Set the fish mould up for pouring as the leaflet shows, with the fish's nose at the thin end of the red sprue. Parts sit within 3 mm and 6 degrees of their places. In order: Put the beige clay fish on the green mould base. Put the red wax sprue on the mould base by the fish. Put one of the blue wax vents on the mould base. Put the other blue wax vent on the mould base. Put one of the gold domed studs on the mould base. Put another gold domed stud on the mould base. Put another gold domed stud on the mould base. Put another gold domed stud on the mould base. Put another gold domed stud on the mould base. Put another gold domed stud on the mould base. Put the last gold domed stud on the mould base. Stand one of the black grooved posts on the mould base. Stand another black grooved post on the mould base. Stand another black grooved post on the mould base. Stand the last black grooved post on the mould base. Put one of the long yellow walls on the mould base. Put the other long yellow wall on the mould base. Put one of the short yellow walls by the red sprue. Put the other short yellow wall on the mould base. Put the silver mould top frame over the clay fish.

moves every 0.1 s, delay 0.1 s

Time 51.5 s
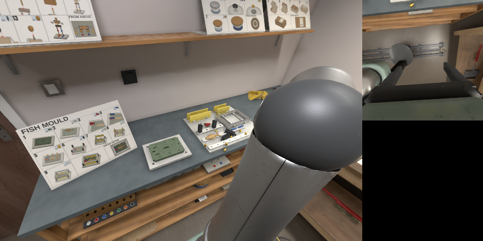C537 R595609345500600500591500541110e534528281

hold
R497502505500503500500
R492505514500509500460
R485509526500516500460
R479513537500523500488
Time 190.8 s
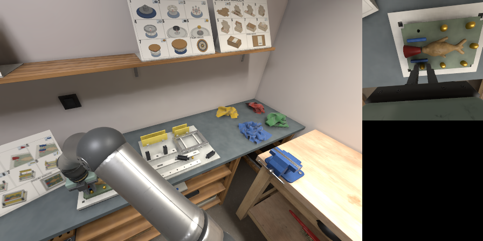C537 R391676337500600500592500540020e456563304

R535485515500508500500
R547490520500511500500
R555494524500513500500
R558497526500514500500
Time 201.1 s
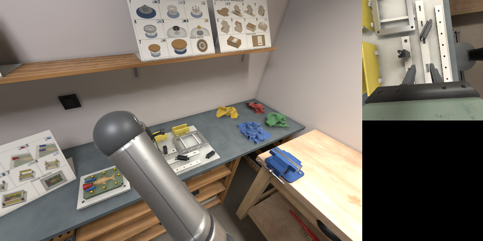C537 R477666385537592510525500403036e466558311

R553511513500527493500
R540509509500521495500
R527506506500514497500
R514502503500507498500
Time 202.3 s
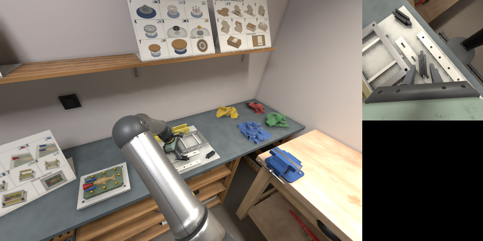C537 R500677391547588492484500401036e465570324

R499510500
R500504500
R500502500
hold
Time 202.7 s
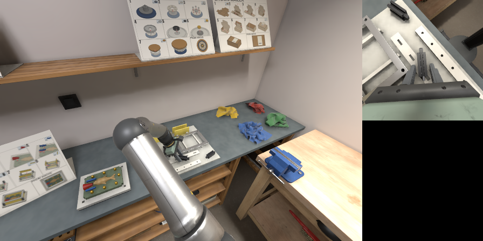C537 R500682391547588493483501401036e464573326

R500500500500499500464
hold
hold
hold
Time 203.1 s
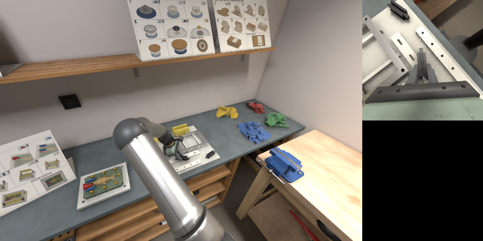C537 R500682391547588493484501401021e464573326

hold
R500500500
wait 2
R495494499500500502500
R488487498500499504500
R475481494501497509500
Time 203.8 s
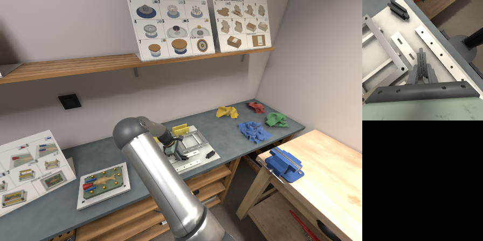C537 R497680391544590494485500401021e465570324

R461478491501495514500
R448477488502494518500
R439479486501493520500
R434480485501492522500
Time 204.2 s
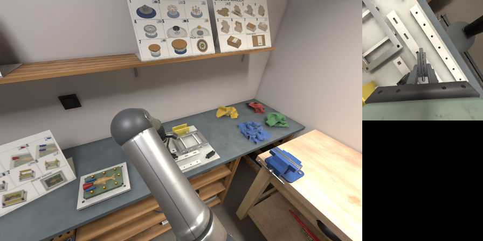C537 R475670386520598499494500400021e471557316

R434481485500492523500
R434484484499492523500
R432488483499492523500
R431492483498491523500
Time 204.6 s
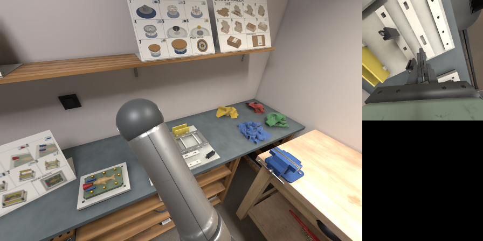C537 R445663378486599499507500400021e479549312

R431494483497491524500
R432495482496492524500
R432494482495492524500
R432494482495492524500
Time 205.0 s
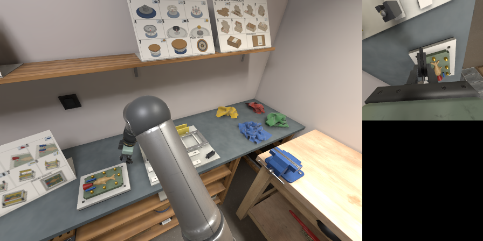C537 R415660370454588490520499402021e481551318

R432494482494492524500
R433494481493492523500
R435496482493492523500
R441502484493492521500
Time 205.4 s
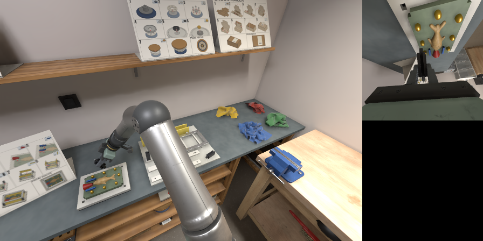C537 R385658362429566475533499406021e479562329

R450507486493494518500
R464515490495496513500
R478520494497497509500
R489520497
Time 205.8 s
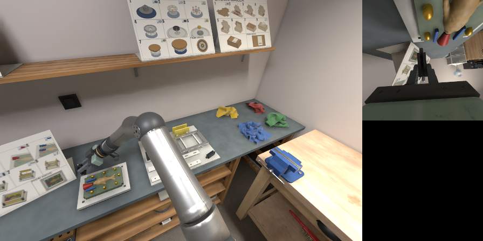C537 R370662357420549465540500408021e475575336

R497516500
R500508500
hold
hold
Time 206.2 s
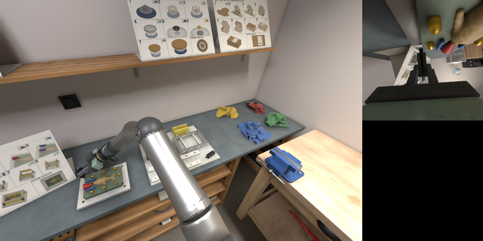C537 R368667357419547464540500409021e473582339

R501503500
R501506500
R501508500
R500508500
R500509500
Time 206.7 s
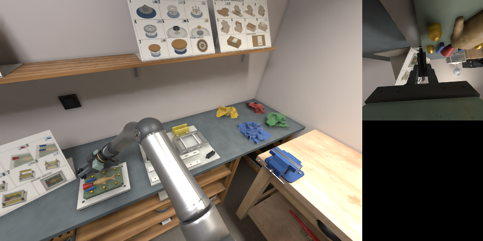C537 R368669357420547464541500409021e473583340

R500509500
R501507500
R501505500
hold
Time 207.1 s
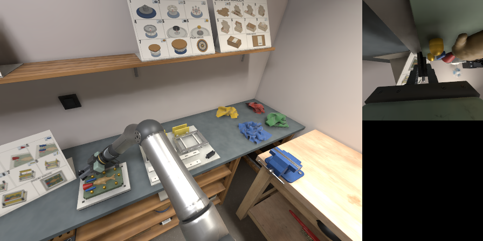C537 R368673357419547464540500409021e473586341

hold
hold
R500500500500500500510
R500500500500500500509
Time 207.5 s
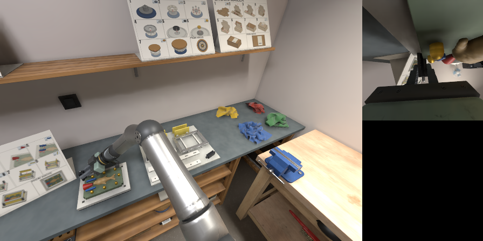C537 R368674357419547464540500409021e473586341

hold
hold
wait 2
R500493500
R501485500500499500500
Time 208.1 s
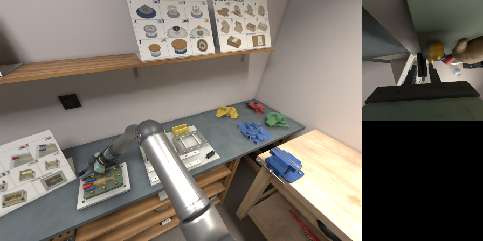C537 R368674357419547464540500409030e473586341

R505478501502498501500
R511475503506497502506
R523477505512493504500
R536483508517489506500
